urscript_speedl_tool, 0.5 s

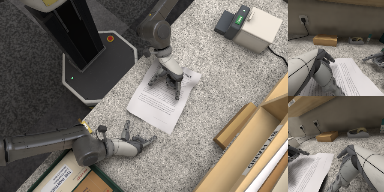R -16 918 80, 38 67 64, 84 4 -54, 71, tips 9 -8 133, 16 110 135, 7 47 80, -11 44 71. L 73 897 231, -29 79 -54, -89 -3 45, 71, tips 9 9 133, 17 -111 135, 7 -47 80, -11 -43 72. Camera 953, -1 97 23, 100 1 0

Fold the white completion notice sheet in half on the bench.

speedl(in_tool([-0.001, 0.000, 0.001, 0.00, 0.00, 0.00]), a=5) # right
rq_move(82) # right
set_thumb([0.000, 0.000, 0.000]) # right
set_index([0.000, 0.000, 0.000]) # right
set_middle([0.000, 0.000, 0.000]) # right
set_ring([0.000, 0.000, 0.000]) # right
speedl(in_tool([-0.032, 0.000, 0.058, 0.00, 0.00, 0.00]), a=5) # left
rq_move(81) # left
set_thumb([0.000, 0.000, 0.000]) # left
set_index([0.000, 0.000, 0.000]) # left
set_middle([0.000, 0.000, 0.000]) # left
set_ring([0.000, 0.000, 0.000]) # left
